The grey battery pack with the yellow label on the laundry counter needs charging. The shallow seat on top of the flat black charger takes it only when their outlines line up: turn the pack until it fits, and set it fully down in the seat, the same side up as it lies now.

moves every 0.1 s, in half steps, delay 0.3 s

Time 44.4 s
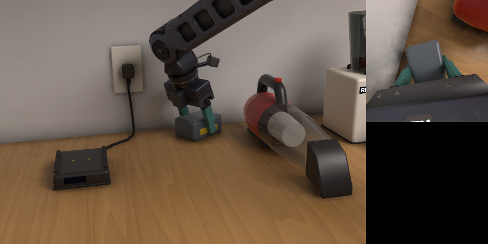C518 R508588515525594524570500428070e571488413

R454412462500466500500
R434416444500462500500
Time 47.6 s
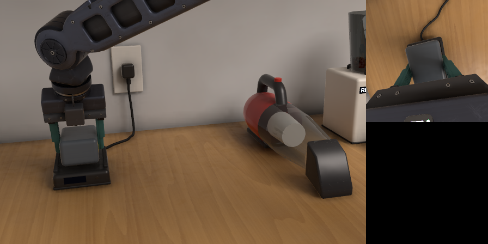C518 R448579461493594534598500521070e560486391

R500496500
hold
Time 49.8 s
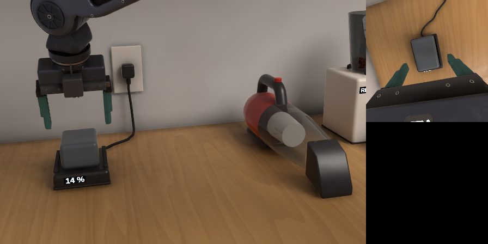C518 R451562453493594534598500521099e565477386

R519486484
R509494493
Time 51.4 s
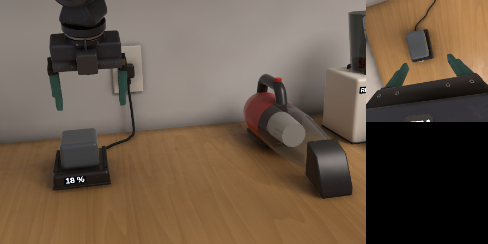C518 R459553447493594534598500521099e574465380

hold
hold
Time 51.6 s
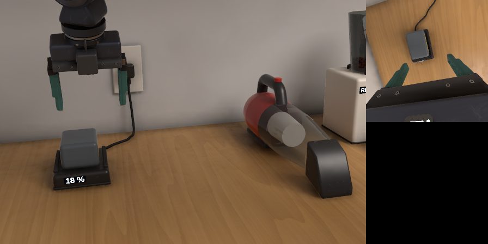C518 R459553447493594534598500521099e574465380

hold
hold
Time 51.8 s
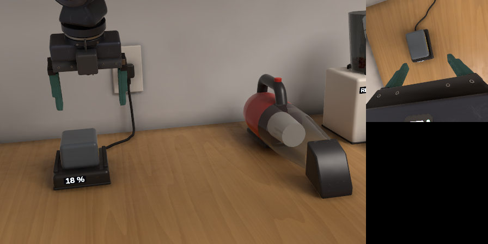C518 R459553447493594534598500521099e574465380

done
